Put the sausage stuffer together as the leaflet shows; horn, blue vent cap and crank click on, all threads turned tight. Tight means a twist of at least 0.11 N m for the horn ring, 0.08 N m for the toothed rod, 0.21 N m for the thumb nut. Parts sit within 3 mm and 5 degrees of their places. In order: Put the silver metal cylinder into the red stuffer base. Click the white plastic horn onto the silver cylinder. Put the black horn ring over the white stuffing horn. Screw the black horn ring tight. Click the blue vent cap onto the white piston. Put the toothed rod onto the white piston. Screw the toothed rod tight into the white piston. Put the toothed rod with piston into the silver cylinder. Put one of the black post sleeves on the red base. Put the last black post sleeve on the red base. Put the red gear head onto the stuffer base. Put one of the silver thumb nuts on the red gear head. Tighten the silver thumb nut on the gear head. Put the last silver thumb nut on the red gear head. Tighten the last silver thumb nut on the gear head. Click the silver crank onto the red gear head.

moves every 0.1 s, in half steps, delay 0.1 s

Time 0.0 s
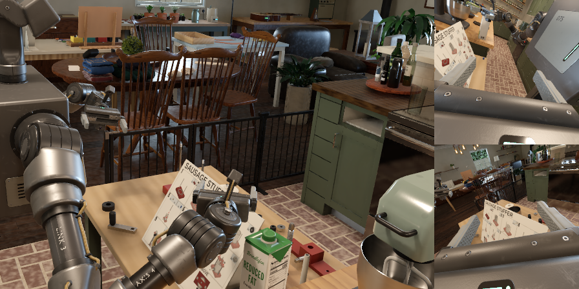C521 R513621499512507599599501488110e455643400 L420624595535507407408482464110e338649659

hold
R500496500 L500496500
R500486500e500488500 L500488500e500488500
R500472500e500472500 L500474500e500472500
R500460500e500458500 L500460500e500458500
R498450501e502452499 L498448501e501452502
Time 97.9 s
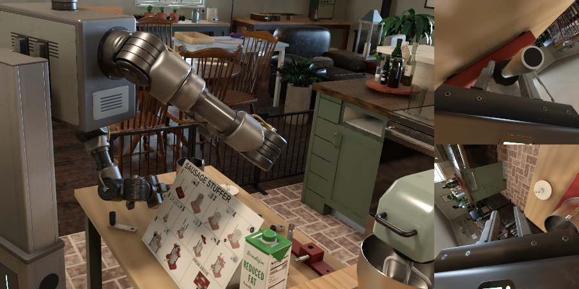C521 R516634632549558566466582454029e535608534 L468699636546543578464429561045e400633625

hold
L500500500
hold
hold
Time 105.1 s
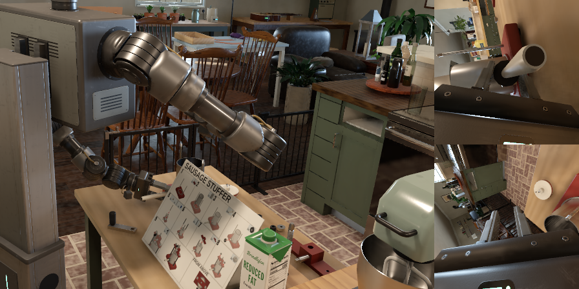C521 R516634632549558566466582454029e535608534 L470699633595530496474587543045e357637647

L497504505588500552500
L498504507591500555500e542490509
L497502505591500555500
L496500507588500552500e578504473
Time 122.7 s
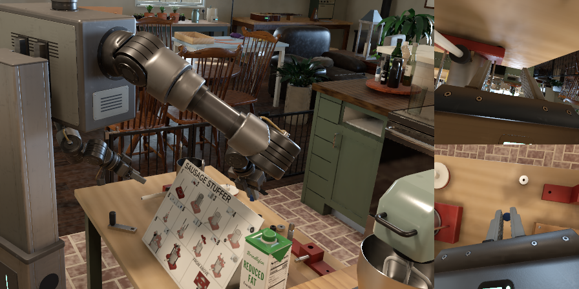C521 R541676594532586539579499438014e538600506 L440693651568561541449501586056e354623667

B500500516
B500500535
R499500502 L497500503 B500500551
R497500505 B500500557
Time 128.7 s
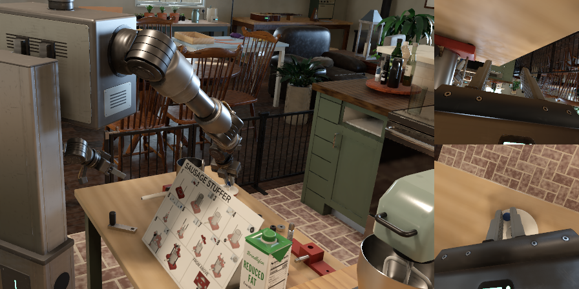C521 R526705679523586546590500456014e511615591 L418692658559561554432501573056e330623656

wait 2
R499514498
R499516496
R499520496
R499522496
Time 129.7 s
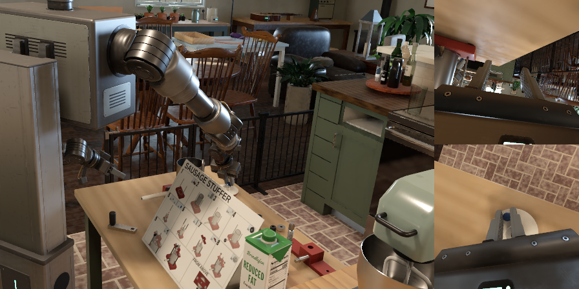C521 R526705679523586546590500456014e510615591 L418692658559561554432501573056e330623656

R499514498
R499510498
R499504498
R499500498
hold
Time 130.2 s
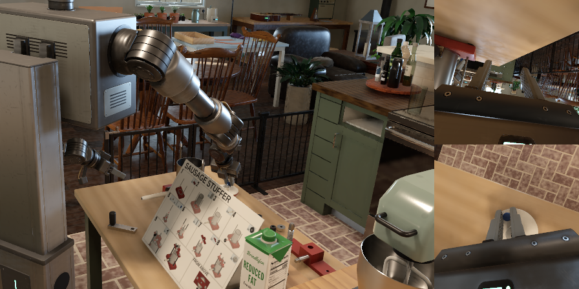C521 R526705679523586546590500456014e511615591 L418693658558561554432501573056e330623656

hold
R500498500
hold
hold
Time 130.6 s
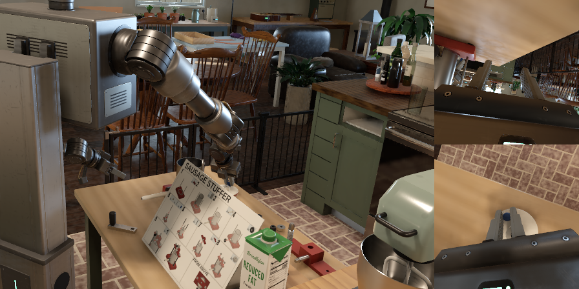C521 R526705679523586545590500456014e511615591 L418692658558561554432501573056e330623656

hold
hold
hold
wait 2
R500498500500500500528
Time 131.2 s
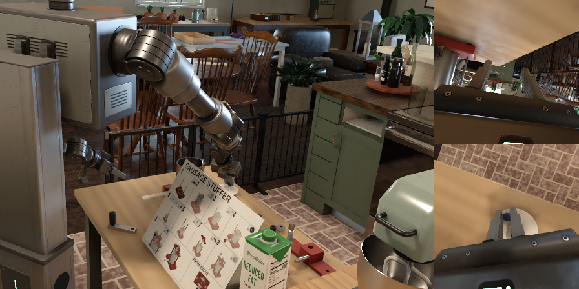C521 R526705679523586545590500456014e511615591 L418692658558561554432501573056e330623656

hold
hold
hold
hold
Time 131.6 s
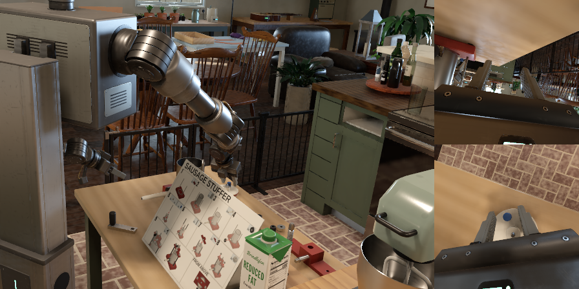C521 R526705679523586546590500456042e511615591 L418693658558561554432501573056e330623656

hold
R498492494 L492494494499500502500
R494476485 L477484486495502506500
R497452476497492497500 L454470470491506513500
R506432469495480489500 L430456453485508519500e427472508
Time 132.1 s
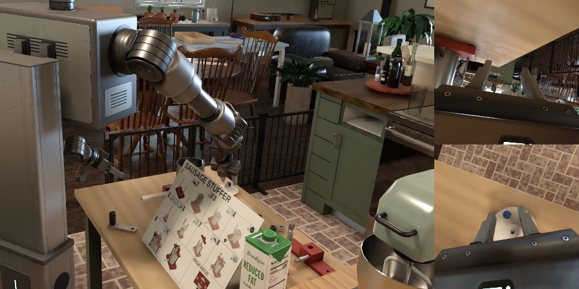C521 R525701677523586545590499457042e516614587 L414690656557565551433500574056e327621657

R525420470490464480500 L412444442482510524500
R540424472486448473500 L406438440480510524500
R551428475483438470500 L408438441480510524500
R555432474482436468500 L416444445482510524500
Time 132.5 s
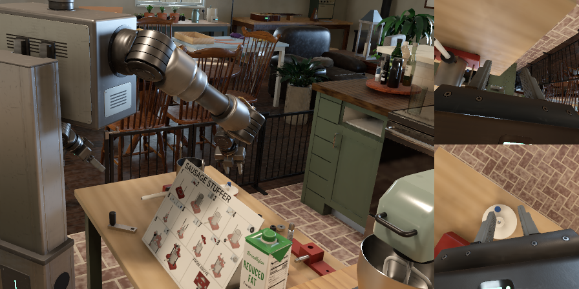C521 R531687672523586545597481486042e529605581 L397679645548579539438499579056e311614658

R550430465482436468500 L428452454483508520500
R540430451482436468500 L448464463487506514500
R531430435483436470500 L467478478492504509500
R521430421485436469500
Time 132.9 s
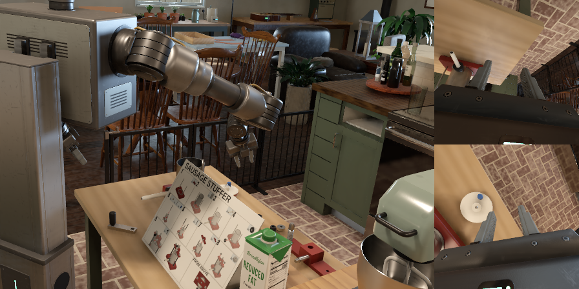C521 R539673663522586545587462530042e541593573 L386671637541586529442500581056e303607660

R513432409485438469500 L495498497
R505436401485440469500
R500440400485444471500
R498444405486448475500
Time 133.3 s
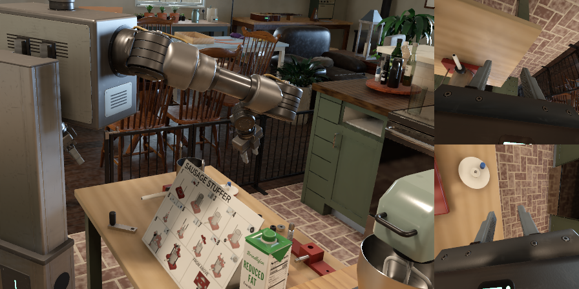C521 R541661645522586546559451564042e550581558 L385671637541587529442500582056e303607660

R499454423488458481500
R498466444491468484500
R499480469495480491500
R500492485
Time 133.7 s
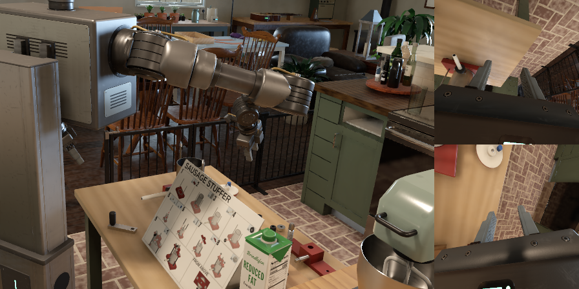C521 R541653633521586546537450578042e554575547 L385671637541587529442500582056e303607660

hold
hold
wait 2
B500500499
B498500491
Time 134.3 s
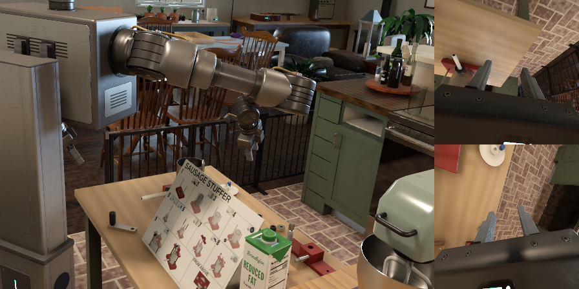C521 R541653632521586546536450579042e554575547 L385671637541587529442500582056e303607660

B494500477
R501500498 L502498499 B490500460
R502498493 B487501445
R502498491500500500500 B485501434
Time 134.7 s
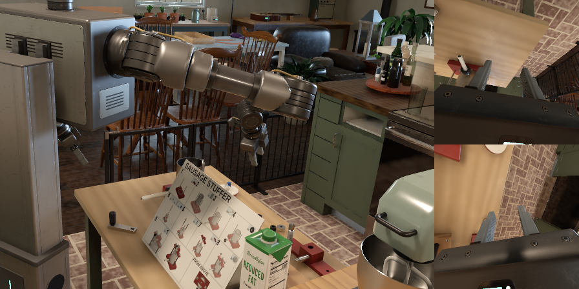C521 R547653614525587543544450575042e551575528 L393671635544587524451501587056e314606666

B483501429
R499500498 L502500499 B483501428
B483501430
B485501436
